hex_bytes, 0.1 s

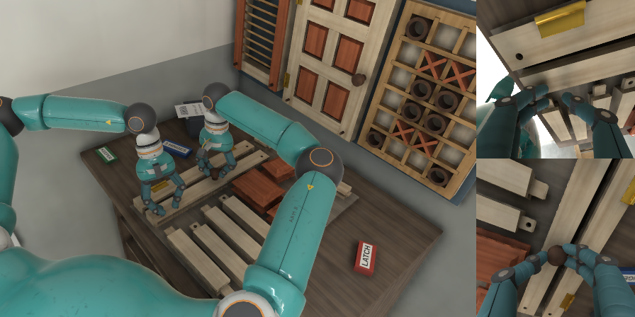R -22 673 734, 0 100 0, -92 0 39, 20, tips 0 -19 144, 12 18 145, -12 19 146. L -136 683 610, 23 94 -24, 91 -12 41, 19, tips 0 18 146, 12 -19 147, -12 -17 147. Base. Camera 742, 4 65 76, 100 -6 0

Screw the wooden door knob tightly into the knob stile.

8078048018097FFAC3F3D800800800800800800800800800800800800800800800D99800800800800800800800800800800800800
